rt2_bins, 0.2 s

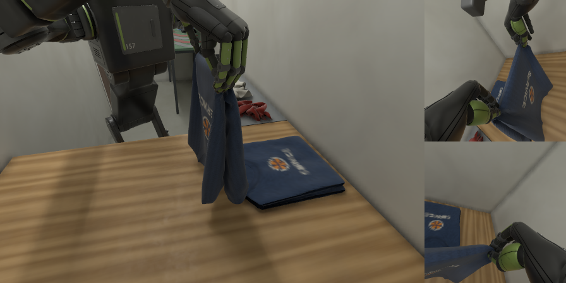R 634 -106 409, 4 3 -100, 88 47 5, 0, tips 19 42 123, 23 57 127, 8 49 127, -12 47 121, -28 50 109. L 431 -2 409, 5 2 -100, -92 -38 -6, 0, tips 14 -47 124, 16 -62 127, 4 -59 126, -12 -48 120, -28 -53 109. Base. Camera 876 -352 547, -58 53 -62, 67 74 2

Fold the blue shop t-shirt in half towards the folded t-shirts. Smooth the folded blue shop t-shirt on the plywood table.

0 128 128 128 128 128 128 255 128 128 128 128 128 128 128 128 128 128 128 128 128 128 128 128 128 128 128 128 128 255 128 128 128 128 128 128 128 128 128 128 128 128 128 128 128 128 128 128
